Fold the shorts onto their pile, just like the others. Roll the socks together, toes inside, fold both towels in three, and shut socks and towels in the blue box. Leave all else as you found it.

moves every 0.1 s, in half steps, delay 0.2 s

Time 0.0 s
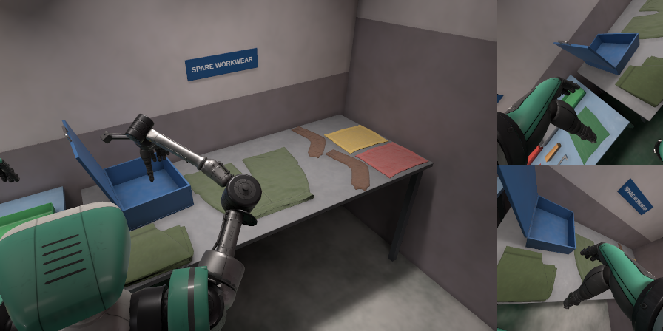C533 R415643476500600500490500600096t515488623i521606624m504606625r487607622l472604602e488632422 L323629432500600500510500400096t515512623i521394624m504394625r487393622l472396602e294622341

hold
B501498500
B504494499
B508488498
B512482497
B516476496
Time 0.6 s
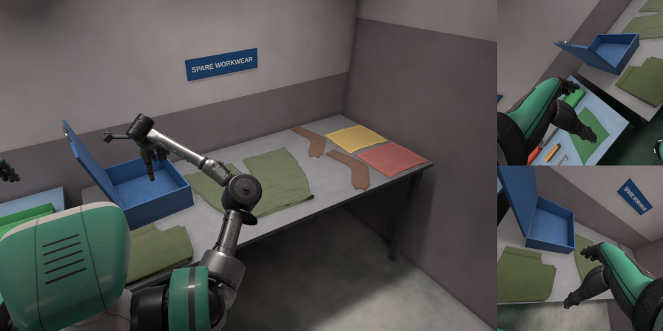C533 R417642477500600500490500600096t515488623i521606624m504606625r487607622l472604602e490632423 L325629434501600500510500400096t515512623i521394624m504394625r487393622l472396602e296622343

B520470495
B523465494
B526460493
B529455492
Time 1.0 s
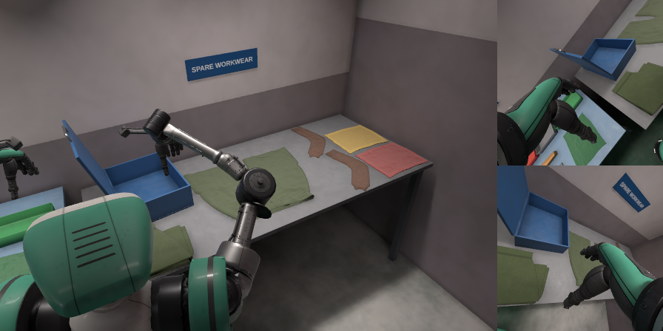C533 R430643487500600500492500600096t515488623i521606624m504606625r487607622l472604602e502632431 L337629444501600500508500400096t515512623i521394624m504394625r487393622l472396602e307622353

B532450492
B535446491
B537443491
B539440490
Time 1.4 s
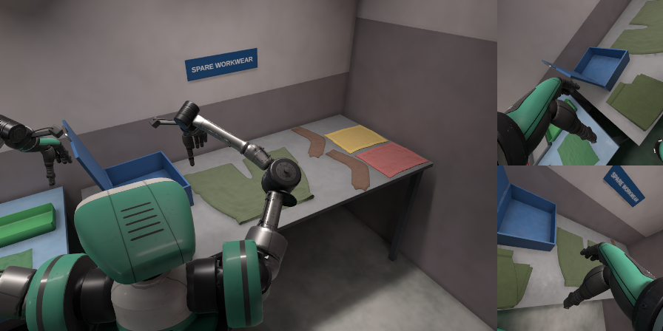C533 R455643503500600500494500600096t515488623i521606624m504606625r487607622l472604602e523632443 L361629463500600500506500400096t515512623i521394624m504394625r487393622l472396602e326622370

B540438490
B542436489
B542435489
B542435489
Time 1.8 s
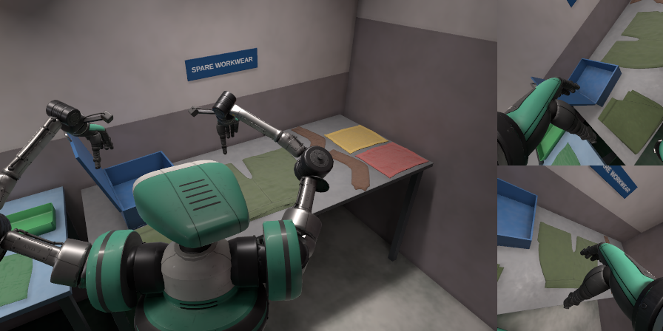C533 R483643520500600500497500600096t515488623i521606624m504606625r487607622l472604602e549632459 L388629483500600500503500400096t515512623i521394624m504394625r487393622l472396602e350622391

B542435489
B542435489
B542436489
B540438490
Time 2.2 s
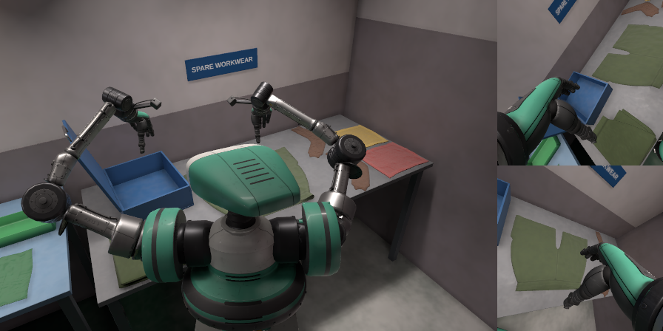C533 R510643536500600500500500600096t515488623i521606624m504606625r487607622l472604602e577632474 L414629501500600500500500400096t515512623i521394624m504394625r487393622l472396602e376622413

B539441490
B536444491
B534448491
B531451492
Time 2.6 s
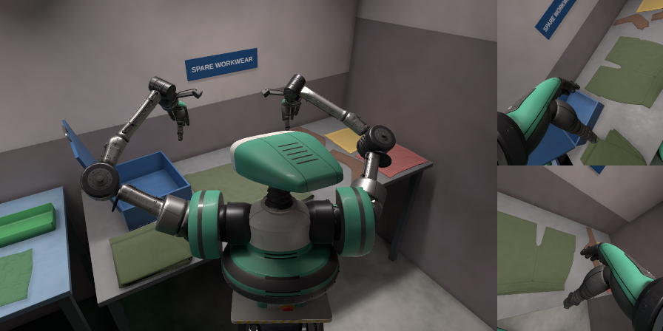C533 R542643553500600500503500600096t515488623i521606624m504606625r487607622l472604602e603632487 L444629521500600499497499400096t515512623i521394624m504394625r487393622l472396602e401622432

R498498497 B529456493
B526461494
B523466494
B519471495
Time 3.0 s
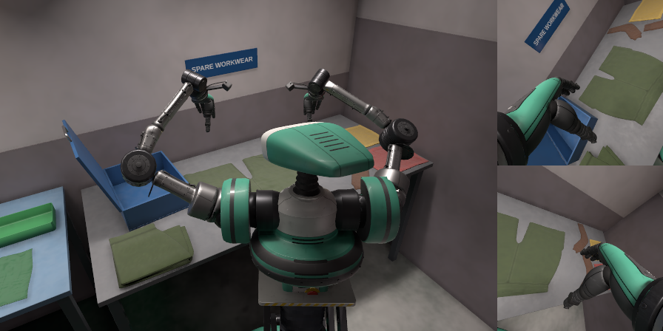C533 R560643562500600500505500600096t515488623i521606624m504606625r487607622l472604602e624632497 L462629532500600499495499400096t515512623i521394624m504394625r487393622l472396602e420622446

B515477496
L497498495 B511483497
B507489498
hold
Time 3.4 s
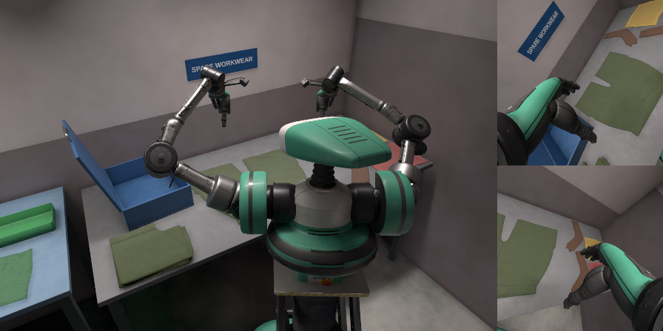C533 R572643568500600500506500600096t515488623i521606624m504606625r487607622l472604602e635632502 L474629540500600499494499400096t515512623i521394624m504394625r487393622l472396602e430622454

hold
hold
hold
hold
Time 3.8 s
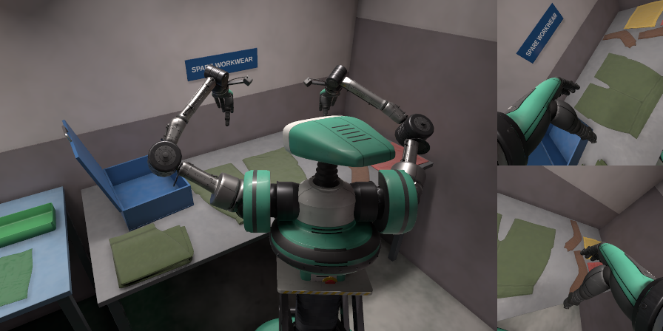C533 R572643568500600500506500600096t515488623i521606624m504606625r487607622l472604602e636632503 L474629540500600500494500400096t515512623i521394624m504394625r487393622l472396602e432622454

hold
hold
hold
hold
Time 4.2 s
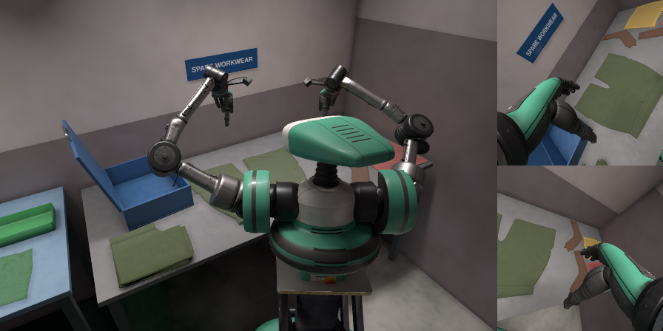C533 R573643569500600500506500600096t515488623i521606624m504606625r487607622l472604602e636632503 L475629540500600500494500400096t515512623i521394624m504394625r487393622l472396602e432622454

R500504500 L500504500
R501516502e501514504 L501514502e501512502
R502530503e501532509 L501528504e501528504
R501546504497500500500e503548515 L501544504e501546509
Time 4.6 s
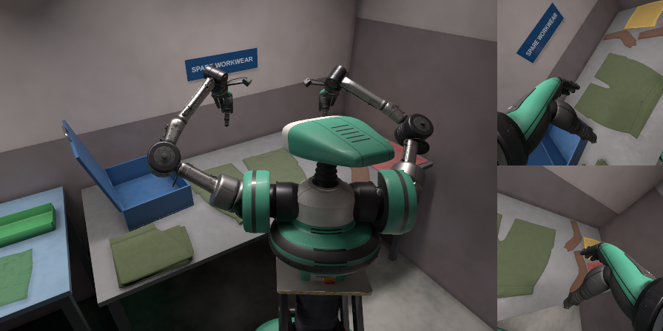C533 R573645569500600500506500600096t515488623i521606624m504606625r487607622l472604602e636633503 L475631540500600499494499400096t515512623i521394624m504394625r487393622l472396602e431623454

R499552506e504554517 L499552506497500500500e498556511
R500562503e509560516 L500562503e494564512
R500554500e509556516 L501554502e495560511
R502546499e506552515 L502546499e497558510
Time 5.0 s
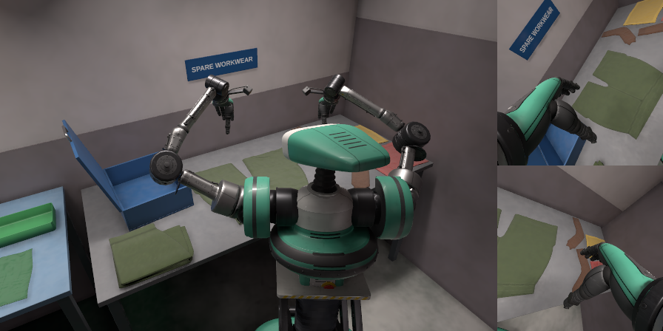C533 R573657570500600499506501600096t515488623i521606624m504606625r487607622l472604602e637644506 L475643541500600498494498400096t515512623i521394624m504394625r487393622l472396602e431633456

R500542500e504552517 L502542499e498556511
R500544500e504552517 L500542500e497558512
R500544500e504550517 L498542501e498556514
R500542500e504550517 L500542500e499556513
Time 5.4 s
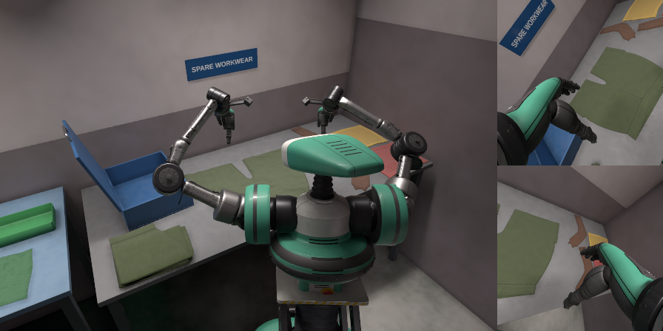C533 R573666570500600499506501600096t515488623i521606624m504606625r487607622l472604602e639655509 L475652541500600498494498400096t515512623i521394624m504394625r487393622l472396602e430645459

R500540500e503552518 L502542499e499558513
R500542497e501554519 L500542497e499560513
R500542497e504554519 L499542498e498562514
R500538497e503552518 L499540496500500500500e499560513
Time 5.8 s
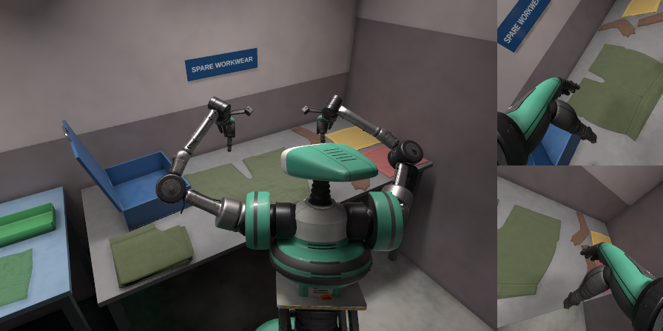C533 R573674570500600499506501600096t515488623i521606624m504606625r487607622l472604602e639666513 L475660541500600498494498400096t515512623i521394624m504394625r487393622l472396602e430657462

R499530496e498548518 L499532496e503554510
R500518493e497540517 L500520493e506544508
R500504493503500500500 L500506493503500500500e504522502
R499496496
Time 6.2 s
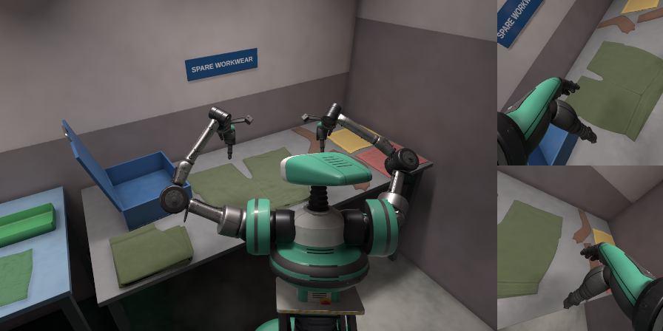C533 R573681569500600499506501600096t515488623i521606624m504606625r487607622l472604602e639675517 L475667541500600499494499400096t515512623i521394624m504394625r487393622l472396602e430669464

L501496494
L500502497
hold
hold
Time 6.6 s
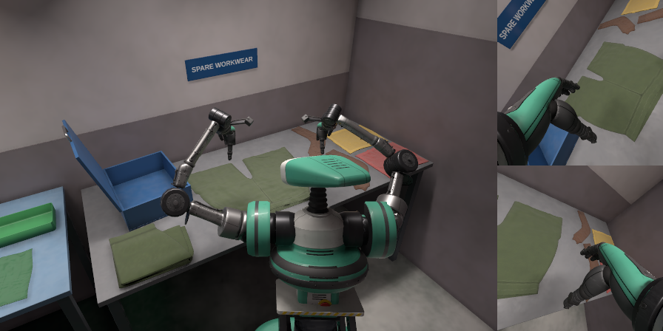C533 R573680568500600501506499600096t515488623i521606624m504606625r487607622l472604602e639675517 L475666539500600500494500400096t515512623i521394624m504394625r487393622l472396602e430669463

hold
L493500500500498497500
L480498507502496496500
R500500500 L463498514504492492500e492516496
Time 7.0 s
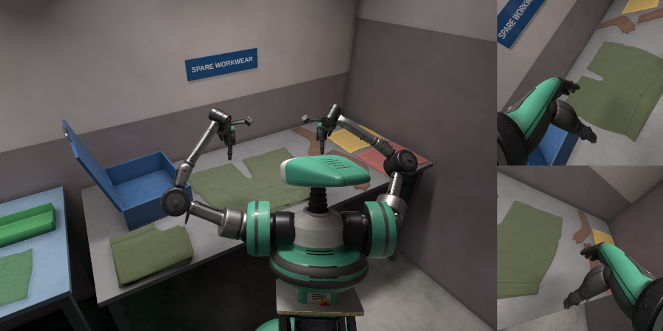C533 R573680569500600500506500600096t515488623i521606624m504606625r487607622l472604602e639676517 L474666540501600500494500400096t515512623i521394624m504394625r487393622l472396602e430669464

L445500520506488491500e490524493
L429500524508484487500e487532495
L415506529508480484500e484540499
L404512534507478483500e482546503
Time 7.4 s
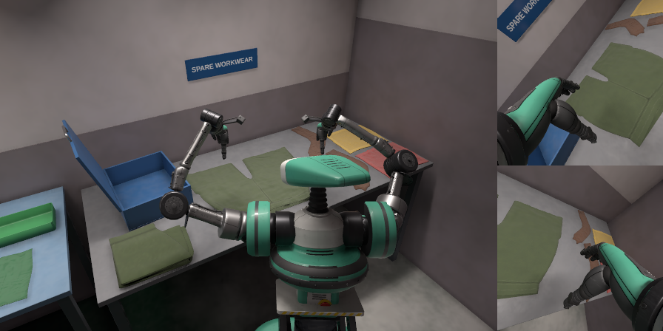C533 R573680569500600500506500600096t515488623i521606624m504606625r487607622l472604602e639676517 L465666544507600504502504400096t515512623i521394624m504394625r487393622l472396602e428674463

L395524538507478483500e482554506
L389536545506478481500e483558510
L390550549504476482500e485560520
L396564557501478484500e488562528
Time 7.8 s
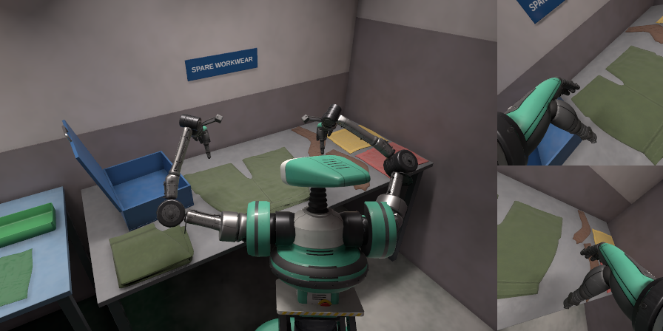C533 R573680569500600500506500600096t515488623i521606624m504606625r487607622l472604602e639676517 L444670552520597511518508402096t515512623i521394624m504394625r487393622l472396602e424685464

L406576565500480486500e492558540
L420584574497482490500e496552550
L438588579494484495500e504550556
L454586584491488501500e507546569
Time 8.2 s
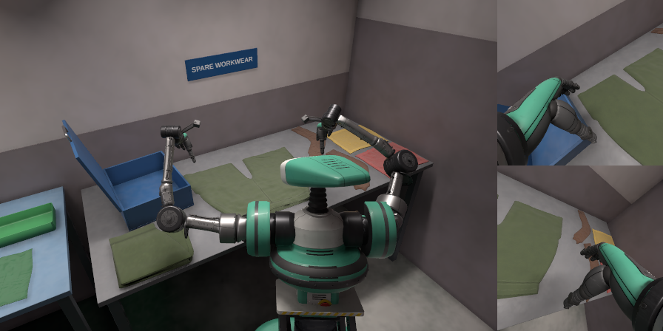C533 R573680569500600500506500600096t515488623i521606624m504606625r487607622l472604602e639676517 L425684564529595515532505405096t515512623i521394624m504394625r487393622l472396602e423696471

L471578587492490506500e512528565
L487570588491492511500e518516566
L497558586490494517500e521502564
L504544578491496521500e524494564
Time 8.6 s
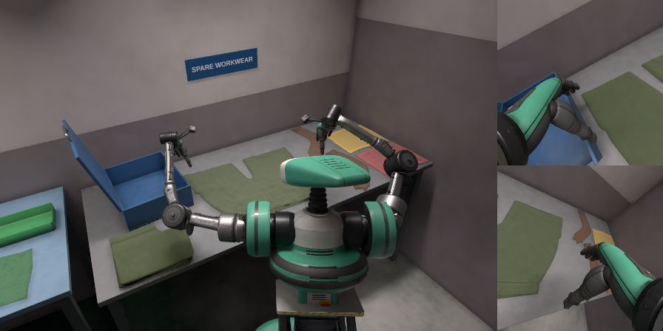C533 R573680569500600500506500600096t515488623i521606624m504606625r487607622l472604602e639676517 L418702584525596510539500408096t515512623i521394624m504394625r487393622l472396602e425703485

L507526571491498526500e527488559
L508512566493498527500e530484555
L506500557495498528500e527476547
L504490546497496530500e525474539
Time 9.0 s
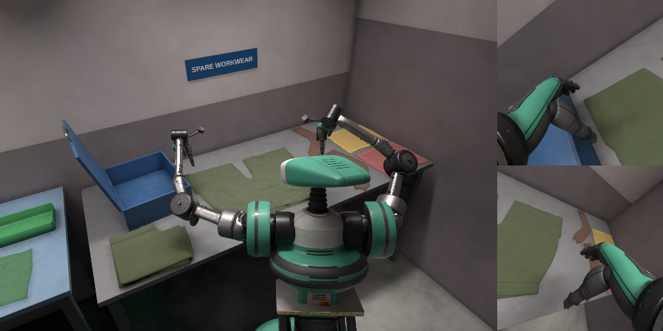C533 R573680569500600500506500600096t515488623i521606624m504606625r487607622l472604602e639676517 L419707598508600504541500409096t515512623i521394624m504394625r487393622l472396602e430701498

L502482538498496528500e522472531
L501478529499498526500e519472523
L498480521500498520500
L497482517500498514500
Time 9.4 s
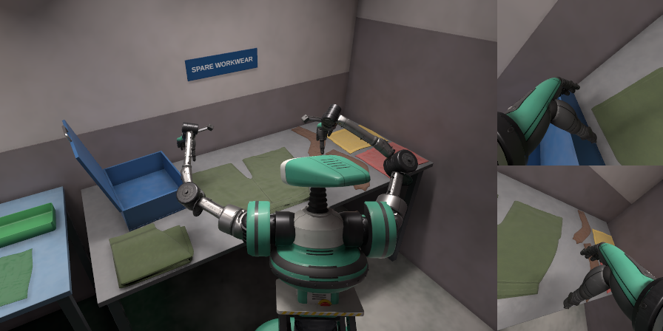C533 R573680569500600500506500600096t515488623i521606624m504606625r487607622l472604602e639676517 L418704604492600502542505409096t515512623i521394624m504394625r487393622l472396602e435695505

L500488510500498510500
L500492503
hold
hold
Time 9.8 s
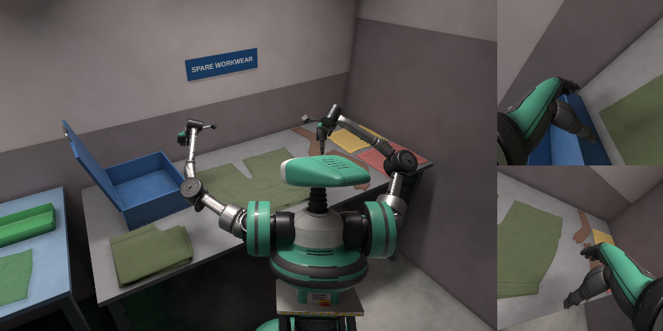C533 R573680569500600500506500600096t515488623i521606624m504606625r487607622l472604602e639676517 L418701607484599502542508410096t515512623i521394624m504394625r487393622l472396602e437693508

hold
R486504490500492500500t500503501i500497501m500497500r500497500l500498501e500494497 L497506500t500497501i500503501m500503500r500503500l500502501
R470510482500486500500t500508501i500492501m500491500r500491500l500494503e499490496 L496512501t500492501i500508501m500509500r500509500l500506503
R452516470500478500500t500512501i500489501m500488500r500488500l500492504e498490497 L494518499499500498500t500488501i500511501m500512500r500512500l500508504
R440522464500472500500t500511500i500488500m500488500r500488500e489504508 L493522497t500488500i500512500m500512500r500512500
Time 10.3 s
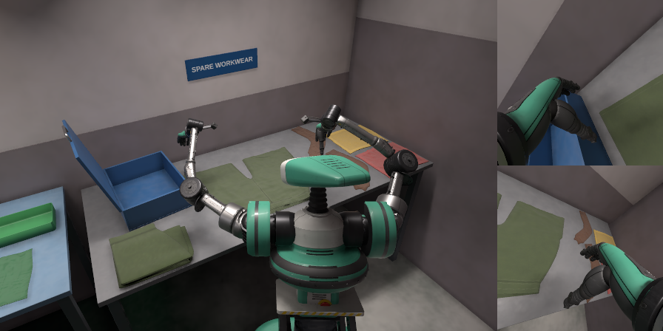C533 R569682566500600500500500600091t515494624i521599626m504600625r488600622l472600604e639675516 L417703607484599502542508410091t515506624i521401626m504400625r488400622l472400604e437693507

R429526460500466500500t500511500i500489500m500488500r500488500l501495502e485510513 L492524499498500497500t500489500i500511500m500512500r500512500l501505502
R423534457498464501500t500512500i500489500m500488500r500488500l501493503 L492530499t500488500i500511500m500512500r500512500l501507503
R420534457498462501500t500513500i500489500m500488500r500489500l500488503 L490528500498500497500t500495500i500501500m500501500r500506500l500509503
R419538455500462500500t500509500i500497500m500499500r500496500l500490502 L490530497498500497500t500485499i500506500m500502500r500504500l500510502
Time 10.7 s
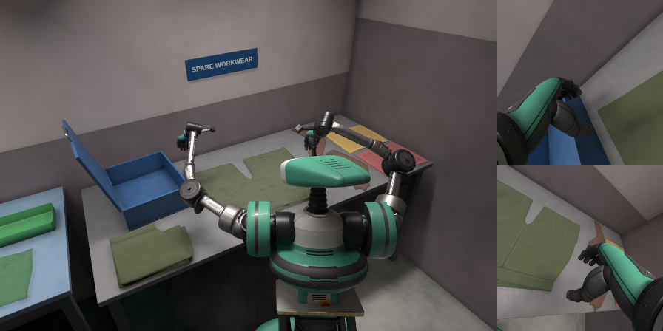C533 R554687558500600500477500597061t515509624i521584626m504584625r488584622l473592608e636676518 L416708607486599500542506410061t515491624i521415626m504415625r488415622l473408608e436695507

R420540457500462500500t500499500i500499500m500499500r500499500l500498500 L490530497498500497500t500497500i500504500m500505500r500503500l500506500
R420542457500462500500t500499500i500499500m500499500r500498500l500497500 L492530499496502498500t500498500i500504500m500505500l500503500
R421544458498462501500t501511499i500492499m500495499l500496500 L493528500t500499500i500501500m500501500l500501500
R421544455498462501500t500501500i500498500m500498500l500499500 L493530500498500497500t500501500i500501500m500501500
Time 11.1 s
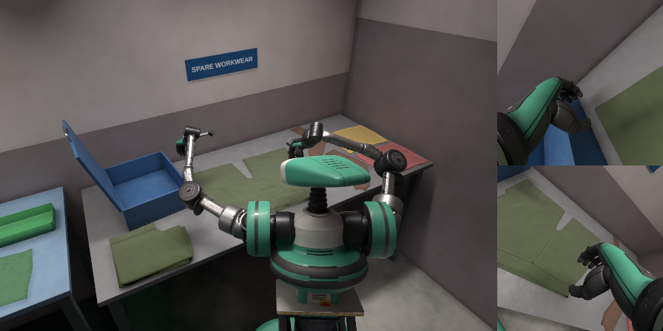C533 R540695551501600500454500589055t515512624i521581626m504582625r488581622l472585609e630679523 L414714606488599498542504409052t515486624i521419626m504418625r488418622l473416609e435697506

R423546457498462501500t500505500i500497500m500497500l500499500 L494530499
R421546458500462500500t499496500i500502500m500499500 L493530497498500497500
R421548458501462502500 L494530499m500501500
R421550458500462503500t500498500i500501500 L493530500499500498500
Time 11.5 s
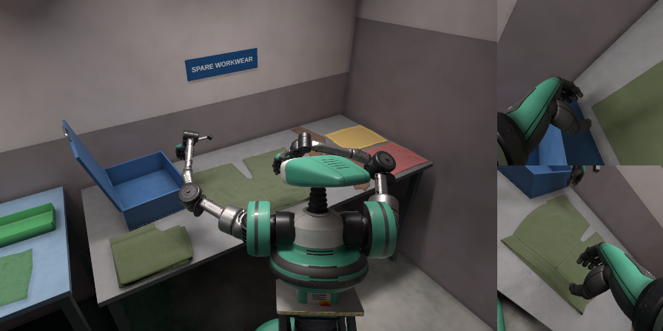C533 R524704542501600500432501573045t515518624i521577625m504578625r488579622l472582610e621684527 L413720606489599497542502409052t515486624i521419626m504419625r488419622l473417609e435699505

R421552458498462501500 L494530499499500498500
R422552460500464500500 L494530499
R421554458501468502500 L496530498e494502495
R421554458503474500500 L496530498
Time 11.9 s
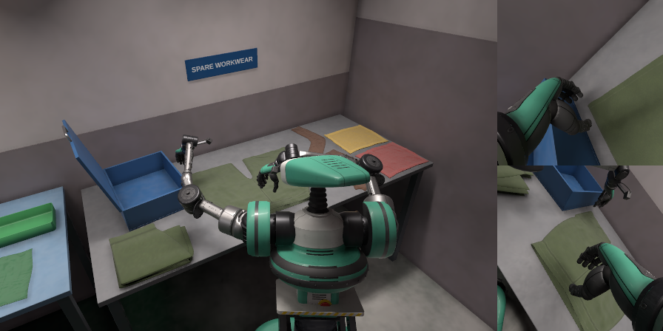C533 R506716532501600500414501550048t515516624i521578625m504578625r488579622l472581610e610689529 L412727606491599496542500409052t515486624i521419626m504420625r488419622l473417609e434701504

R422558460504480499500e440486496 L496528498502500499500
R422562460504484499500e442458487 L496530498
R428562465504486499500e443450482 L496528501
R436556469503486500500e442474485 L497526500
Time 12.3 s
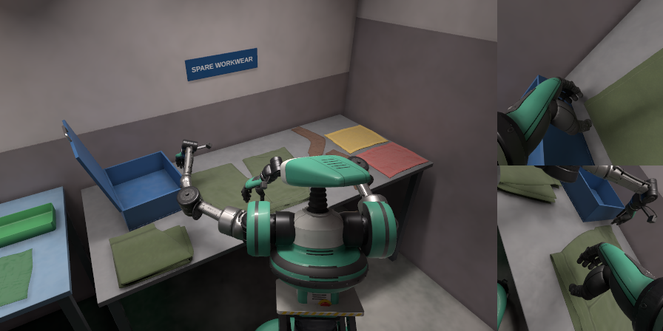C533 R490728524502600502407501537048t515516624i521578625m504578625r488579622l472581610e597687529 L411733606491600496542500409052t515486624i521419626m504420625r488419622l473417609e433702503

R449546477503490500500 L497520500502500499500
R463536482503492500500 L499516498
R479518491
hold
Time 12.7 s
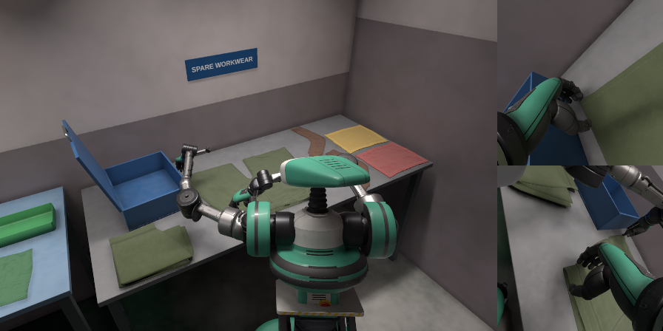C533 R480737520502600505405501530048t515516624i521578625m504578625r488579622l472581610e587685526 L410738606492600497542501409052t515486624i521419626m504420625r488419622l473417609e432704502

hold
hold
hold
R502506503 L502506499499500498500
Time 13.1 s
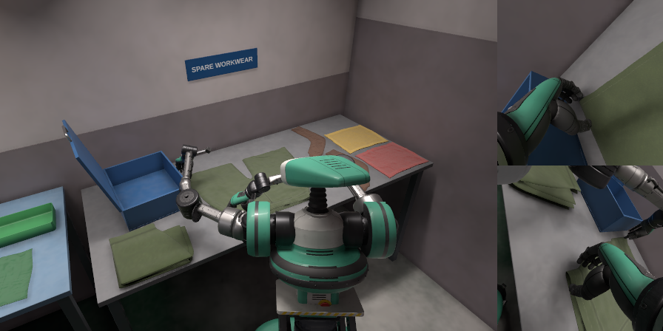C533 R480737520502600505405500530048t515516624i521578625m504578625r488579622l472581610e586686526 L410738606491600497542501409052t515486624i521419626m504420625r488419622l473417609e432704502

R503510508 L500510497
R504514509498502501500 L500514497500500497500
R503514510 L499514496
R504514509498500501500 L499514496500500497500
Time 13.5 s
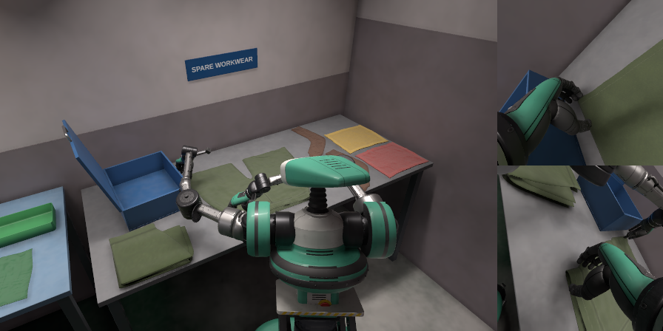C533 R480740521501600504405500531048t515516624i521578625m504578625r488579622l472581610e587686526 L410740606493600497542500409052t515486624i521419626m504420625r488419622l473417609e432704501

R504512509498500501500 L500512497
R503508508
L502502499
R500500500
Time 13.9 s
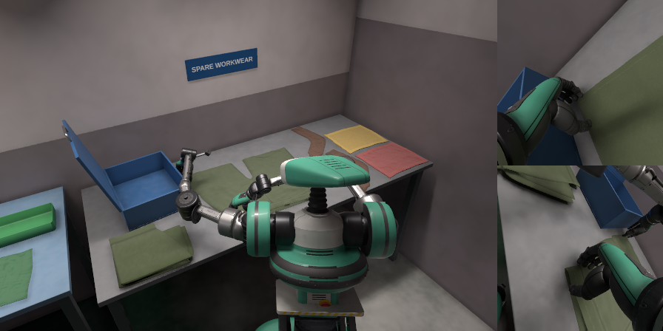C533 R481742523501600503405500531048t515516624i521578625m504578625r488579622l472581610e588688527 L410742605494600497542500409052t515486624i521419626m504420625r488419622l473417609e432705501

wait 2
R500500500 L500500500
R500502500 L500502500
R500506500 L500506500
R502506499 L500506497
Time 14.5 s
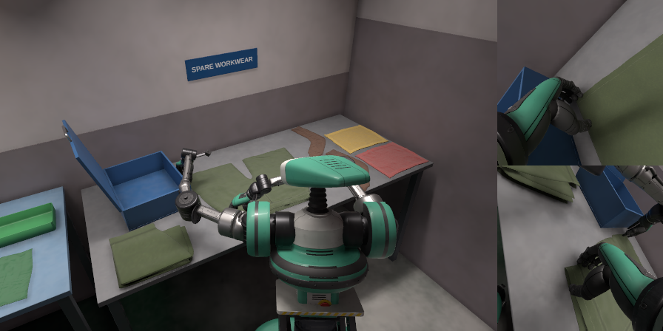C533 R481742523501600503405500531048t515516624i521578625m504578625r488579622l472581610e588688527 L410742605494600497542500409052t515486624i521419626m504420625r488419622l473417609e432705500

R502506499 L500506497
R500506500 L499506498
R500506500 L500506500
R500506500 L500508500
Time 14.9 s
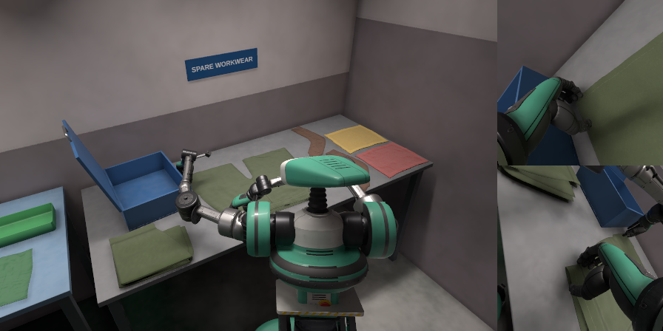C533 R481744523501600503405500531048t515516624i521578625m504578625r488579622l472581610e588689527 L410744605494600497542500409052t515486624i521419626m504420625r488419622l473417609e431706500

R500508500
R500508500 L499508498
R500508500m500501501
hold
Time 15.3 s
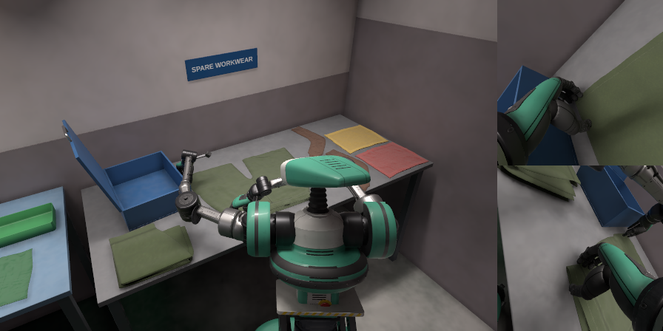C533 R481744523500600504405499531048t515516624i521578625m504578624r488579622l472581610e588689527 L411744605494600498542500409052t515486624i521419625m504420625r488419622l473417609e431706500

hold
Li501501500
Rt500499500 Lt500501500
R500506500m500501502
hold
Rm500502502 L500510500i500502500
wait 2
Rt500504500i500496500m500496500r500496500l500497500 Lt500496500i500504500m500504500r500504500l500503500
Rt500505500i500495500m500495500r500495500 Lt500495500i500505500m500505500r500505500l500504500
Ri500495500m500495500r500495500l500496500 L499508498m500505500r500505500l500504500
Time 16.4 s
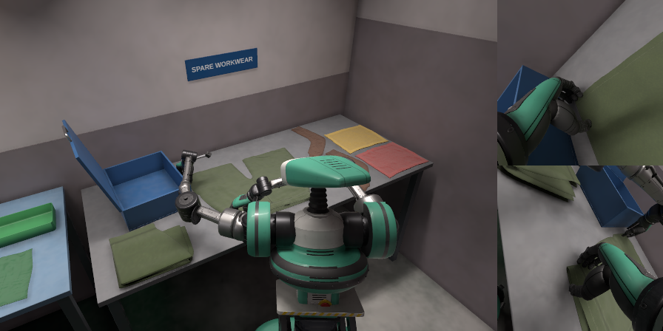C533 R481744523500600504405499531047t515516624i521577625m504577625r488578622l472581610e588689527 L410744605494600498542501409052t515486624i521419625m504420625r488420622l473418609e431706500

Rt500504500i500495500m500495500r500495500l500496500 Lt500496500i500505500m500505500r500505500l500504500
Rt500504500i500495500m500495500r500495500 Lt500496500i500505500m500505500r500505500l500504500
Rt501504500i500495500m500495500r500495500l500496500 Lt500496500i500505500m500505500r500505500l500504500
Rt501505500i500495500m500495500r500495500l500496500 Lt500495500i500505500m500505500r500505500l500504500
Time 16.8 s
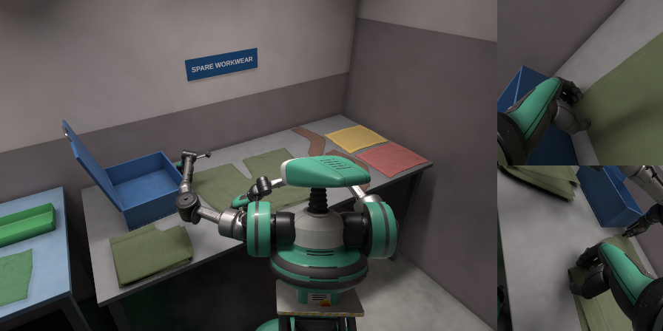C533 R481744523500600504405499531039t514519624i521572625m504574625r488572622l472576610e588689527 L411744605494600498542501409044t515483624i521422625m504426625r488426622l473423609e431706500

Rt501505500i500495500m500495500r500495500l500496500 Lt500495500i500505500m500505500r500505500l500504500
Rt501505500i500495500m500495500r500495500l500495500 Lt500495500i500505500m500505500r500505500l500505500
Rt501506500i500494500m501495500r500495500l500495500 Lt500495500i500505500m500505500r500505500l500505500
Rt501506500i500494500m501495500r500495500l500495500 Lt500494500i500505500m500505500r500505500l500505500
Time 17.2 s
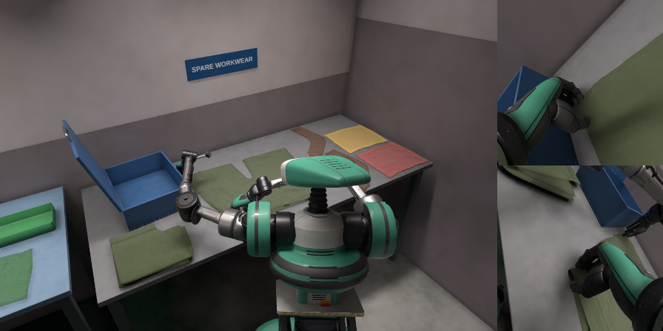C533 R481744523500600504405499531031t514522625i521566626m503571625r488566622l472571610e588689527 L411744605494600498542501409036t515480625i521426625m504433625r488432622l472428609e431706500

Rt501507500i500494500m501495500r500495500l500494500 Lt500494500i500505500m500505500r500505500l500505500
Rt501507499i500493499m500495500r500495500l500494500 Lt500493500i500506500m500505500r500505500l500505500
Rt501507499i500493499m500495500r500494500l500494500 Lt500492499i500506500m500505500r500505500l500506500
Rt500507500i500494500m500501500r500494500l501494500 Lt500491499i501506500m500505500r500505500l500506500
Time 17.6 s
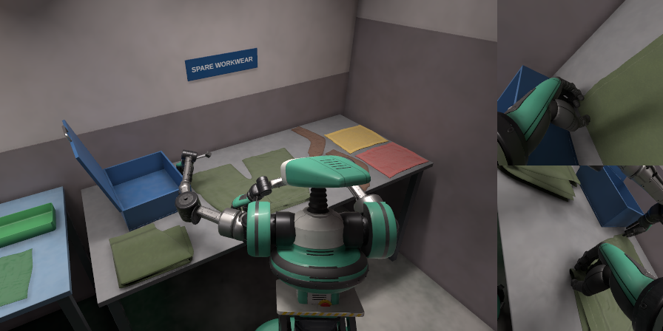C533 R481744523500600504405499531019t515528625i521559626m504567625r488559622l472563610e588689527 L411744605494600498542501409026t515476625i520430626m504440626r488439622l472435609e431706500

Rt500505500i500495500m500501500r500494500l501494500 Lt500492499i501506500m500506500r500505500l500506500
R502508499t500505500i500494500r500494500l500494500 L498508501t500492500i500507500m500506500r500505500l500506500
Rt500507499i500493498r500494500l500494500 Lt499493500i500507500m500506500r500505500l500506500
Rt501507499i500493498l500494499 Lt500493499i500507499m500506499r500505500l501506500
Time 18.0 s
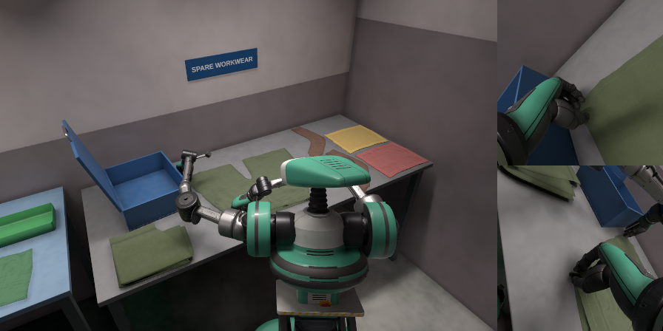C533 R481744523500600504405499531012t514533625i521554626m504567625r488553622l473556610e588689527 L411744605494600498542501409014t515469625i521435626m504446626r488445622l472442610e431706500

Rr500497499 L499510498t500492499i500508499m500505499r500506500l501506500
Rt502512497i499493498m500498500r500504499l500503500 Lt500492499i500507499
R500506500t503524491i498487495m500494498 Lt500495499i500503500m500501500
Rt505534484i497481491m501490497r500503500l500503500 Lt501482494i499509497m500505498
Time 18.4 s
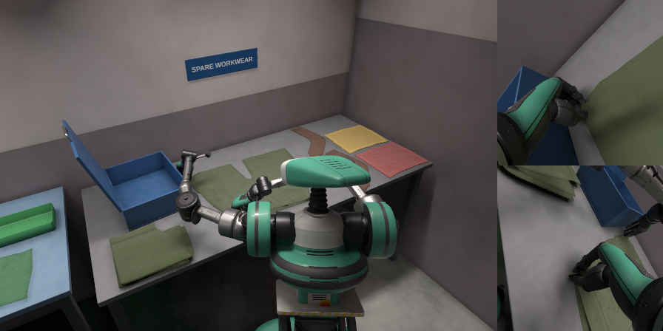C533 R481744523500600504405499531009t514535625i522551626m504567625r487548622l472550609e588689527 L411744605494600498542500409004t515466625i521442626m504451626r487451622l473449610e431706500

Rt505533484i497480491 Lt503470488i499515494m501509496
R499508498t505532484r500499500l500499500 Lt504466483i499518492m501510494
hold
R498506501r500499500l500499500 Lm500511494
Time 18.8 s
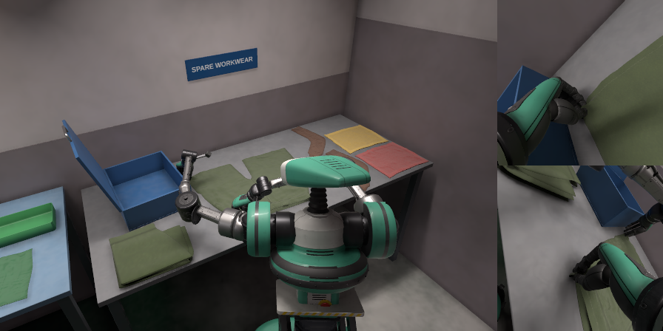C533 R481744523501600503405499531001t514539624i521551626m505560623r487552622l472554609e588689527 L411744605494600497542500409000t516461624i521445625m504452626r488453622l473451610e431706500

Li496515493
Rr500499500
R500508500
hold
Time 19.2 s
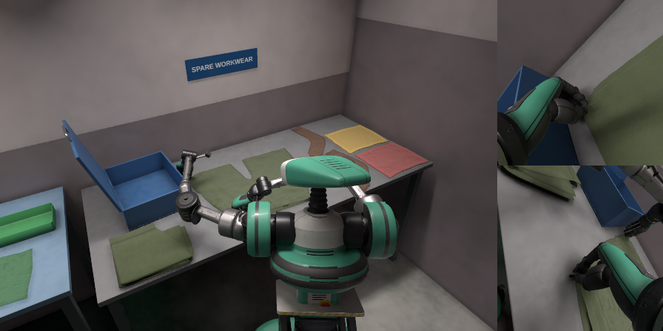C533 R481744523501600503405499531001t513539624i521551626m505560623r487551622l472553609e588689527 L411744605494600497542500409000t517459624i523446625m503452626r488453622l473451610e431706500

hold
Ri498479490
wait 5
R498506501
hold
L497510500
R501508502
hold
hold
hold
hold
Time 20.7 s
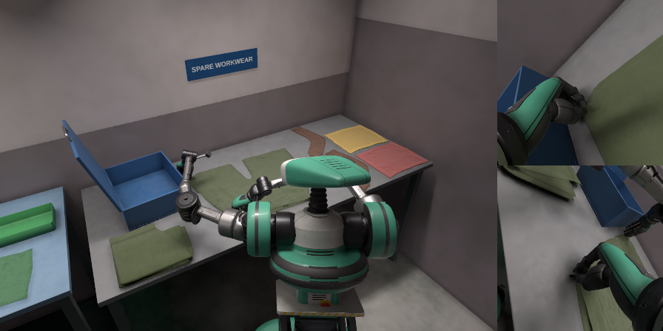C533 R481744523500600503405499531001t513539624i521551626m505560623r487551622l472553609e588689527 L411744605494600497542500409000t516459624i523445625m503453626r488453622l473451610e431706500

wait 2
R501502502 L500502503
R502494503 L503492505500498503500
R504486502m500496499 L509478506501498504500
R507476503 L515464507503500505500
R508470501 L521454509505500507500
R512468503 L523454511505500507500
